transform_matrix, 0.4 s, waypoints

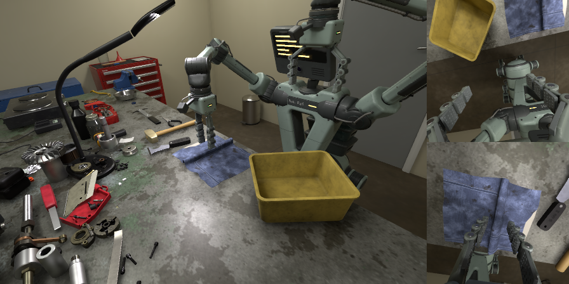R 586 -56 960, 0 0 -100, -1 -100 0, 45. L 369 174 1131, 0 0 -100, 0 -100 0, 116. Camera 928 491 1316, -49 -72 -49, -80 60 -8
right matrix: 1.000 -0.009 0.001 0.586 -0.009 -1.000 0.000 -0.056 0.001 0.000 -1.000 0.960; gripper: 0.045
left matrix: 1.000 0.001 0.001 0.369 0.001 -1.000 -0.001 0.174 0.001 0.001 -1.000 1.131; gripper: 0.116

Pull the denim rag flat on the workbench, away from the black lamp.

right matrix: 1.000 -0.008 -0.001 0.583 -0.008 -1.000 -0.002 -0.054 -0.001 0.002 -1.000 0.919; gripper: 0.055
